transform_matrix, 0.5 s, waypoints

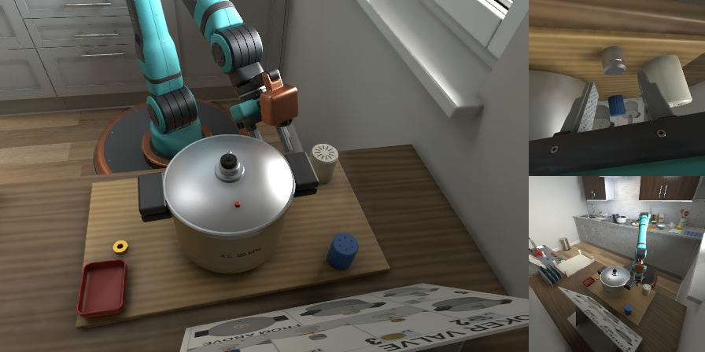R 596 61 63, 68 7 -73, -11 99 0, 48. Camera 1046 -265 614, -55 37 -75, 50 86 6
matrix: -0.727 -0.109 0.677 0.596 -0.081 0.994 0.073 0.061 -0.681 -0.002 -0.732 0.063; gripper: 0.048

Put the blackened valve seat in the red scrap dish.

matrix: -0.714 0.018 0.700 0.608 0.013 1.000 -0.012 0.028 -0.700 0.000 -0.714 0.211; gripper: 0.051
